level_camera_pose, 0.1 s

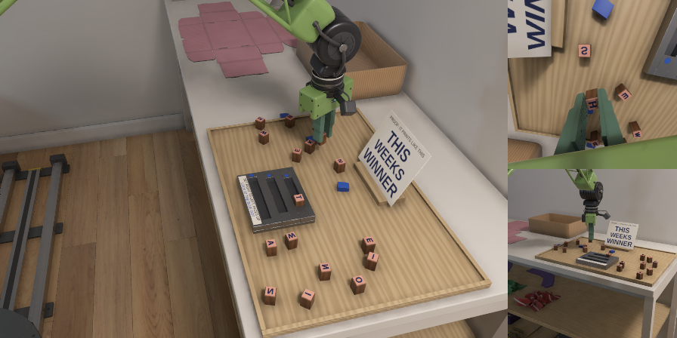R 148 592 790, 3 100 1, -77 3 -63, 17. Camera 651, 0 65 76, 100 1 0
R537648447503600501423503437017

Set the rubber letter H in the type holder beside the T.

R535648443503600501447503415011
